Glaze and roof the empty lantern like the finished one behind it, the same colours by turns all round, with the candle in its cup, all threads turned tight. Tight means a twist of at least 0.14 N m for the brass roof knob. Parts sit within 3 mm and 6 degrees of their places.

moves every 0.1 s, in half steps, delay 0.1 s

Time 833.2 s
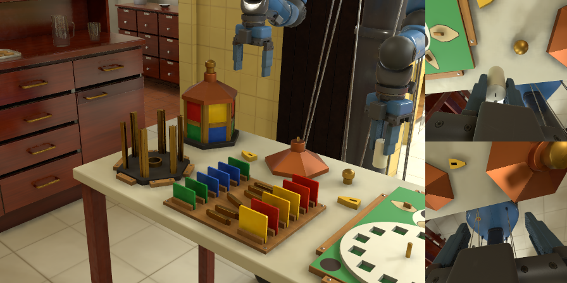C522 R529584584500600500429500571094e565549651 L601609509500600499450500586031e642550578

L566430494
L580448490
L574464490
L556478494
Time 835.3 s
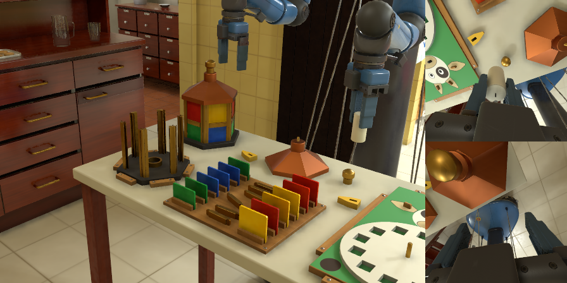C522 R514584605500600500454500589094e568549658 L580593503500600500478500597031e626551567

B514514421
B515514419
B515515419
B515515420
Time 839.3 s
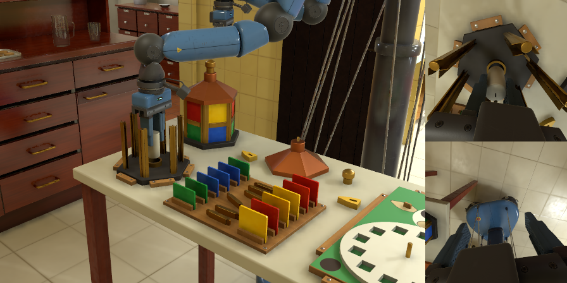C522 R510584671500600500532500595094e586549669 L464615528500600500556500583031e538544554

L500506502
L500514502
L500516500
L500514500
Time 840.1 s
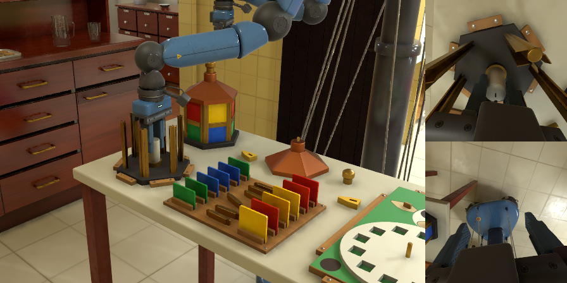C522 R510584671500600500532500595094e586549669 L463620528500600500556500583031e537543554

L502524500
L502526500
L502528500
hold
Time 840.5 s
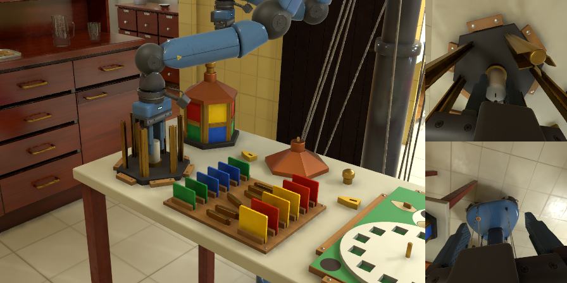C522 R511584672500600500532500595094e587549669 L463621528499600500556500583031e536543553

hold
L502514502
L502502500500500498527
L502500500
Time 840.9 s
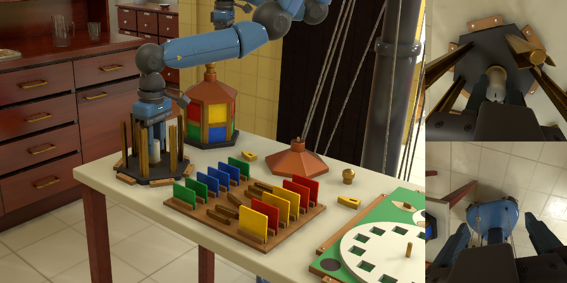C522 R510584671500600500532500595094e587549669 L463621528500600500556500583031e537543554

hold
hold
hold
hold
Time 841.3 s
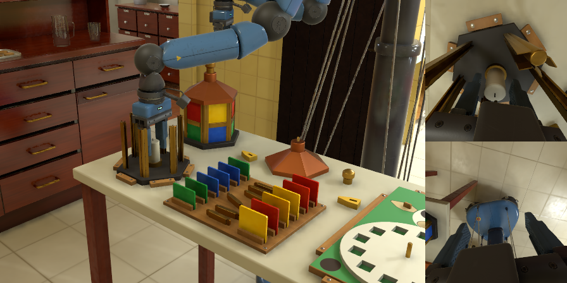C522 R510584671500600500532500595094e586549669 L464621528500600500556500583058e537543554

L498496500
L500476500
L500450500
L500422500
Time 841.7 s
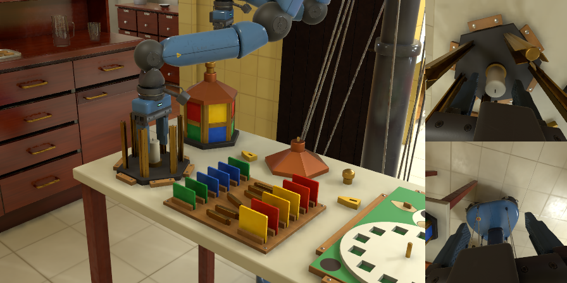C522 R510584671500600500532500595094e586549669 L463616528500600500556500583058e538544554

L504404498
L518406489
L537424477502502500462
L561458460502506500500
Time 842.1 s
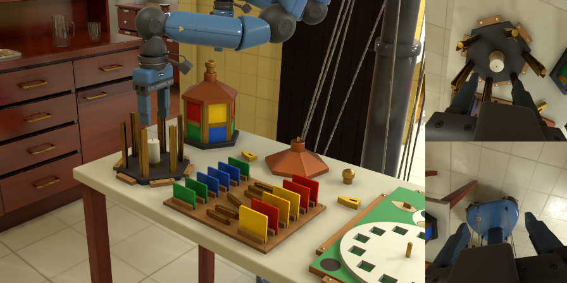C522 R510584671500600500532500595094e586549669 L467596526500600500557500582058e542545554

L580492444500508498500
L588520438500508498500
L586536442500508500500
L580552446500508500500
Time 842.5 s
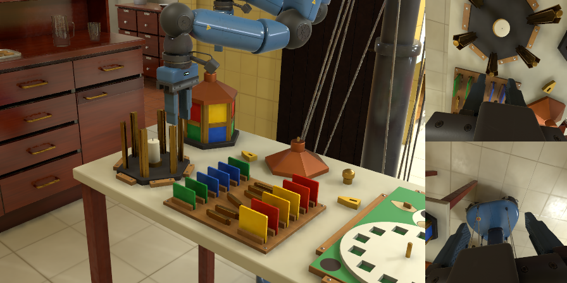C522 R510584671500600500532500595094e586549669 L485599513500600501562500579021e553549554

L571562450498508498500
L567566454498508498500
L561562458498506500500
L547550467
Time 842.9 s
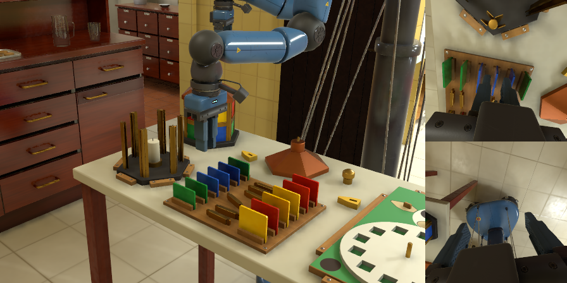C522 R510584671500600500532500595094e586549669 L500613503500600500566500575020e560550555

L533532479500502500500
L516516490
hold
hold
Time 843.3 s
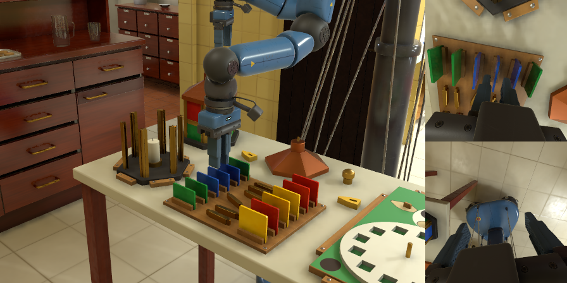C522 R510584671500600500532500595094e586549669 L504617500500600501567500575020e561550555

L500498500
hold
hold
L500512500
L500524500498500500500
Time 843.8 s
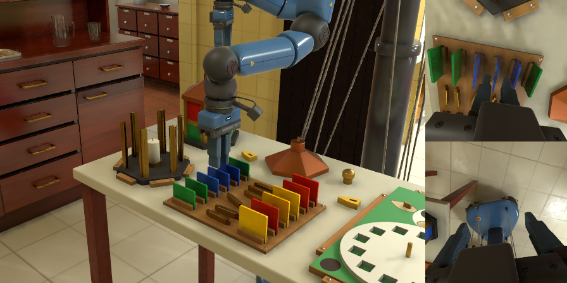C522 R510584671500600500532500595094e586549669 L504618500500600500567500575020e561550555

L500524498
L500520500
L500512500
hold
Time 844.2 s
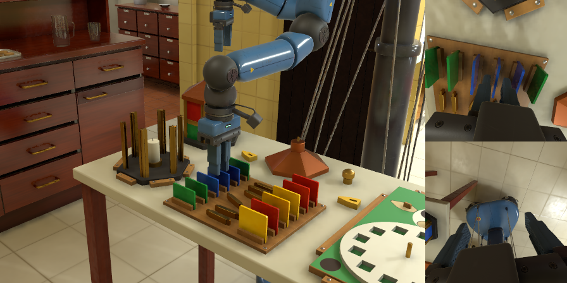C522 R510584671500600500532500595094e586549669 L504623500500600500567500575020e561550555

hold
L500498500500500500480
L500500500
hold
hold
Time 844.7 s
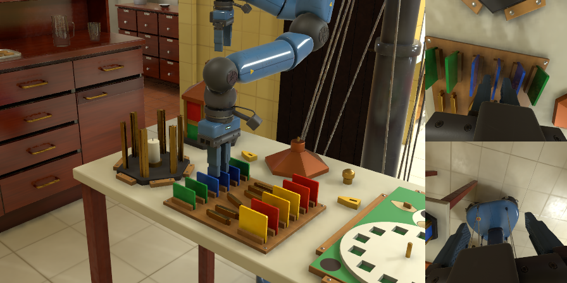C522 R510584671500600500532500595094e586549669 L504623500500600500567500575011e561550555

hold
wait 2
L500498500
L500494500
L500474500
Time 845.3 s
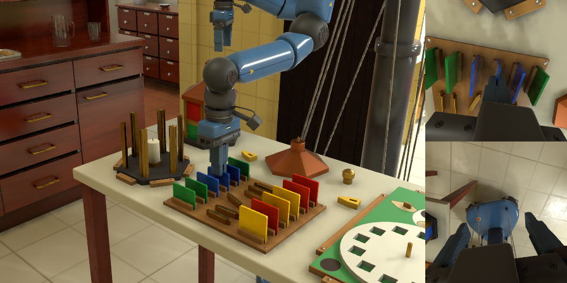C522 R510584671500600500532500595094e586549669 L504623500500600500567500575003e561550555

L498448504
L490422516
L479408529
L469406545502500500500
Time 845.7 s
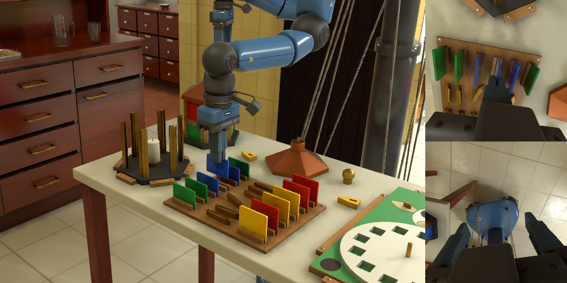C522 R510584671500600500532500595094e586549669 L502610502500600499567501575003e562550556

L458412555
L452420563
L448430569
L442450578
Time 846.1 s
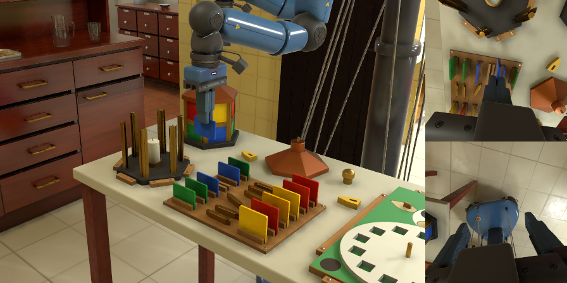C522 R510584671500600500532500595094e586549669 L493591514500600500567500575003e558550557

L436470584
L436486586
L440498582
L452506565
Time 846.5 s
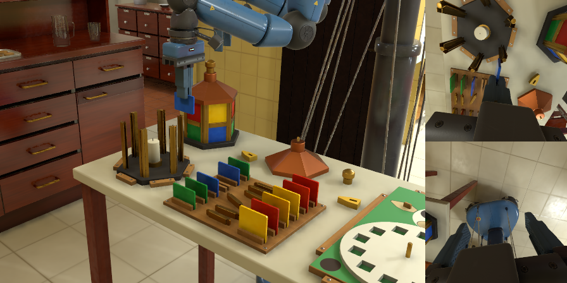C522 R510584671500600500532500595094e586549669 L480585532500600500567500575003e551549559

L467508541
L485508520
hold
hold
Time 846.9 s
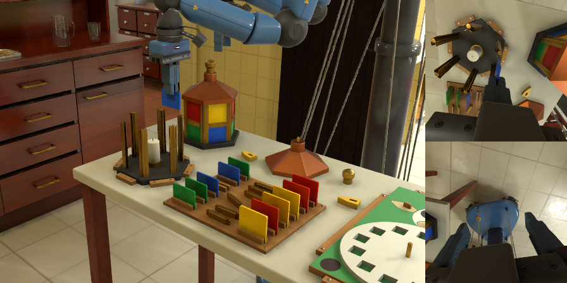C522 R510584671500600500532500595094e586549669 L474587540500600500567500575003e549548560

L500498500
hold
hold
L502510500
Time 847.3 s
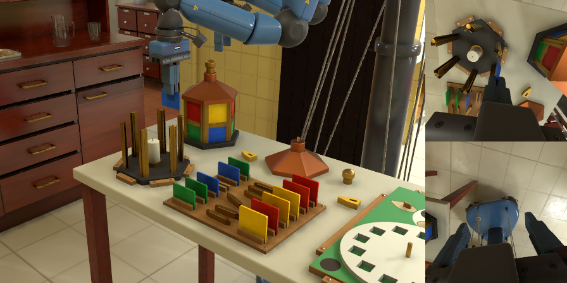C522 R510584671500600500532500595094e586549669 L474587540500600500567500575003e549548560

L502520500
L502522500
L502524500
L502542500
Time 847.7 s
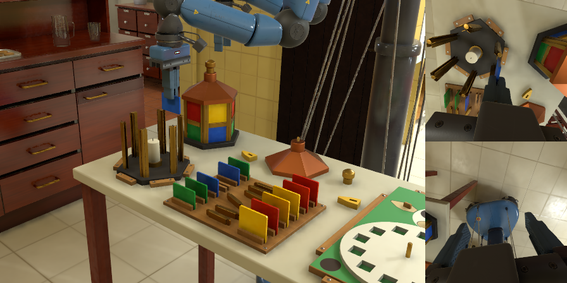C522 R510584671500600500532500595094e586549669 L474591540500600500567500575003e550549560

L500562500
L500578500
L500586498
L500586498
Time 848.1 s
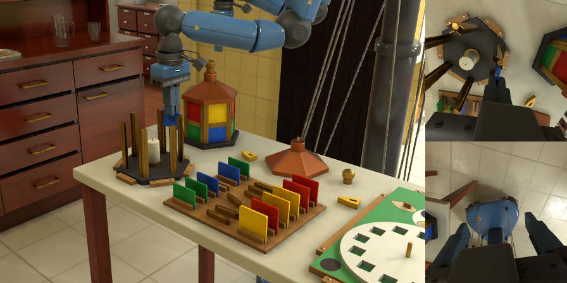C522 R510584671500600500532500595094e586549669 L474606540500600500567500575003e551549560

L500576500
L500552500
L500530500
L500514500
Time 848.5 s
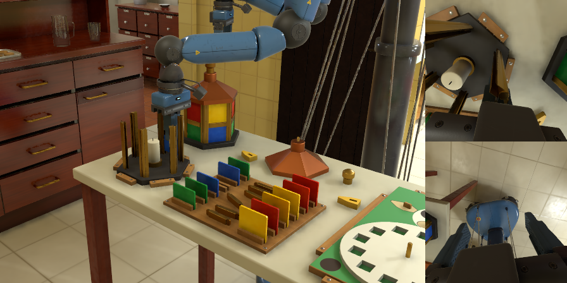C522 R510584671500600500532500595094e586549669 L474620540500600500567500575003e551549560

L502504500
hold
hold
L500500500500500500517
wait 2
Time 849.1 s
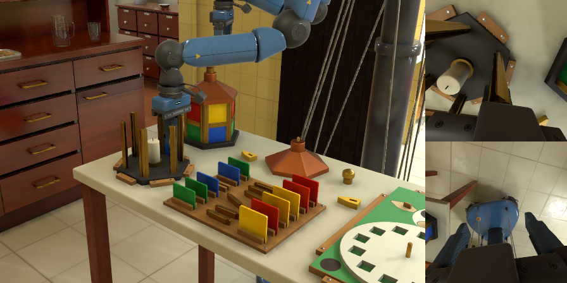C522 R510584671500600500532500595094e586549669 L474621540500600500567500575003e551549560

hold
hold
hold
L500494500
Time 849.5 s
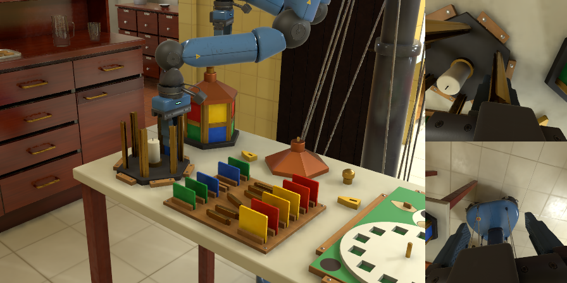C522 R510584671500600500532500595094e586549669 L474621540500600500567500575020e551549560

L500474500
L502448500
L502418500
L500398500
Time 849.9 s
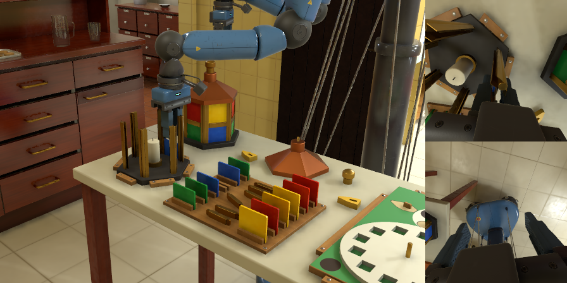C522 R510584671500600500532500595094e586549669 L474610540500600500567500575020e552549561

L504396496
L514408486
L537448465
L562490444
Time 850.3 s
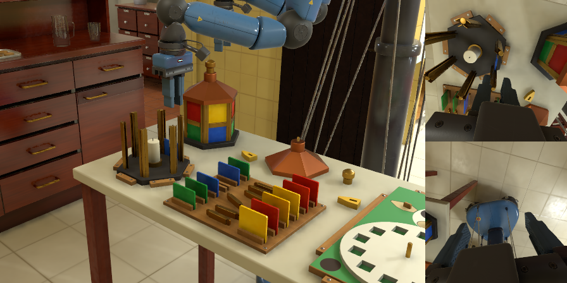C522 R510584671500600500532500595094e586549669 L478592536499600500567501575020e553549560

L574524434
L574544432
L572556436
L568564440
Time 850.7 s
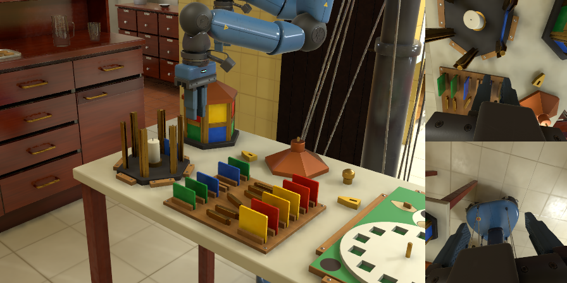C522 R510584671500600500532500595094e586549669 L494600522499600501567500575020e563551561

L566568440
L564568442
L553560452
L543552461
